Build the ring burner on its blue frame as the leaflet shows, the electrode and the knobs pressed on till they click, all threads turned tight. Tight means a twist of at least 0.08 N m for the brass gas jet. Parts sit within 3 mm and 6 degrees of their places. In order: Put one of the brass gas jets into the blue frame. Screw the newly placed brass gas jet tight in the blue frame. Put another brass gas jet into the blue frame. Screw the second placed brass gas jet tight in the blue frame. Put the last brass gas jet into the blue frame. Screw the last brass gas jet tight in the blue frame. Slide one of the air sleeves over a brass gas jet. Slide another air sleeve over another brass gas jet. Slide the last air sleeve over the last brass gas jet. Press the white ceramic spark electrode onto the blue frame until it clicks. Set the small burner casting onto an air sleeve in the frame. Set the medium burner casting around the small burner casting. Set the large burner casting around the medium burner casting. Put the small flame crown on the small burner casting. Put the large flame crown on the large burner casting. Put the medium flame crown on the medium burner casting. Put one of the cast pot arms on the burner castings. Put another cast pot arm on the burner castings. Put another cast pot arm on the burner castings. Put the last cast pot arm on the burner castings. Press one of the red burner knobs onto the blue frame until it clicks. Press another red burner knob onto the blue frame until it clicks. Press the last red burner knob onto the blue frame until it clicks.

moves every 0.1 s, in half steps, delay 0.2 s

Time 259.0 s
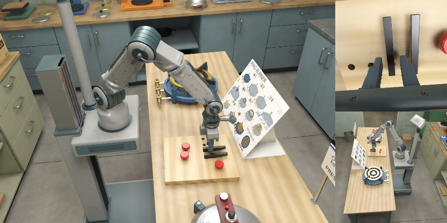C537 R536718469501600500504500400028e477594467

R500508500
hold
hold
R500500500500500500472
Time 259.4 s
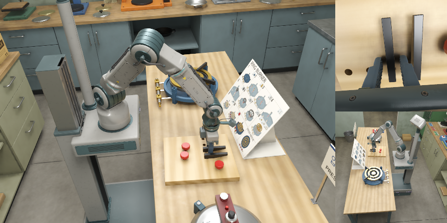C537 R536722469501600500503500400028e479596466

hold
hold
hold
hold
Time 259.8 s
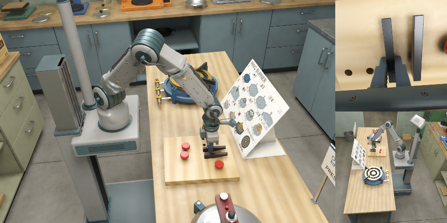C537 R536722469501600500503500400011e479596466

hold
R500474500
R500446502
R497420508
R494414519500502500500
R487430548500506500500e461462536
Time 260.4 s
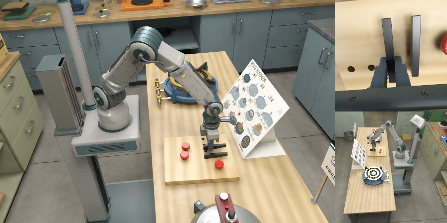C537 R537717469501600500503500400011e476593468

R480454580500512502500e475468547
R473474607500514502500e484470558
R470482624500516500500e487472566
R467484630500518498500e487474566
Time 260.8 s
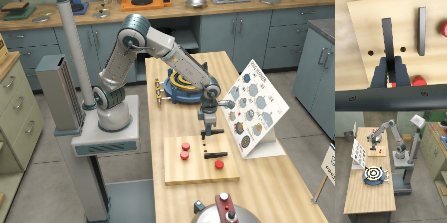C537 R534703476501600500500500400011e468585475

R467484632500518500500
R467484630502518500500
R467486630502518500500
R467484630500518500500
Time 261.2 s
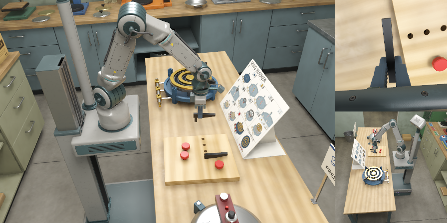C537 R528699505501600499487499401011e466580489

R467484632500518500500
R467484632502518500500
R467484630502518500500e508504543
R467486630500518500500
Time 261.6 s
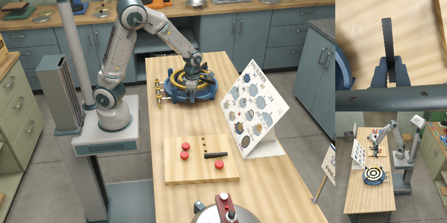C537 R521696533501600499474500404011e464577502

R469488630500518500500
R467490632502518500500
R467492630502518500500
R467494630502518500500
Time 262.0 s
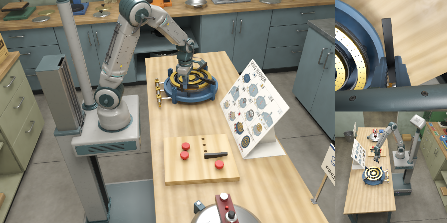C537 R514693561501600499461500408011e467579512

R467496630500518500500e529528567
R467498632500518500500e529532571
R467500630500518500500e524536576
R469498626502518500500
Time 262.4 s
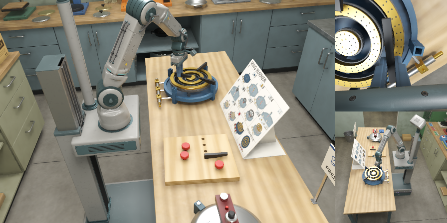C537 R507692588501600500450500414011e472583525

R470498616502516500500
R475498593502512500500
R483500568502510498500
R492498537
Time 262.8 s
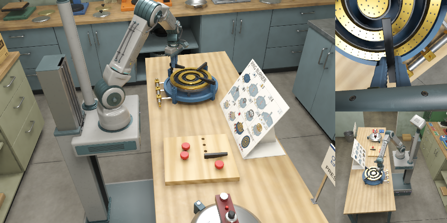C537 R502692612501600500440500420011e476591542

R497498512500502500500
hold
hold
R500510498
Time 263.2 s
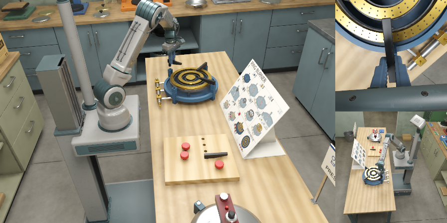C537 R499692624502600500436501424011e476594548

R500520498
R500524498
R500522500
R500522498
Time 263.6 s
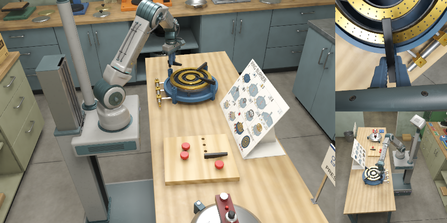C537 R499694624501600500436501424011e476595549

R500524498
R500524500
R500522500
R500514500
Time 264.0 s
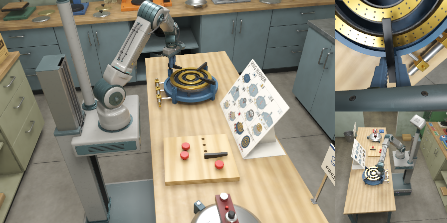C537 R499699624501600500436501424011e477597550

hold
hold
R500500498500500500514
hold
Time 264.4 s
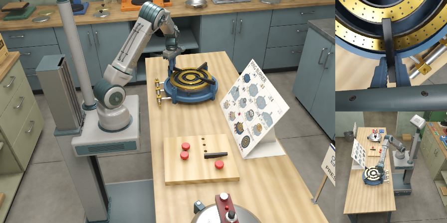C537 R499703624501600500436501424011e478598552

hold
R500498500
hold
hold
R500500500
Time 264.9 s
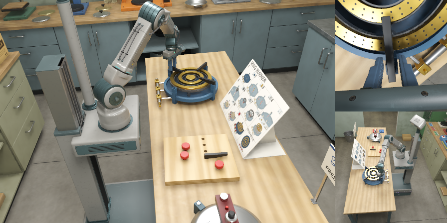C537 R499703624501600500436501424025e478598552

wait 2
R500472500e499492488
R500446496e494480479
R504434481500498500500
R510444459500494500503
R519468428500490500500
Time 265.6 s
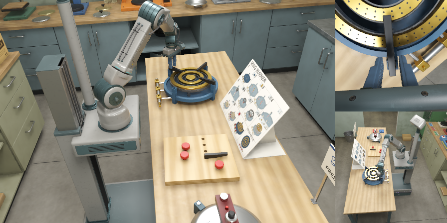C537 R499697624501600500436501423025e477596549

R524494399500486500500
R530512378500484500500
R533518368500484500500
R532518364500484500500e488474421
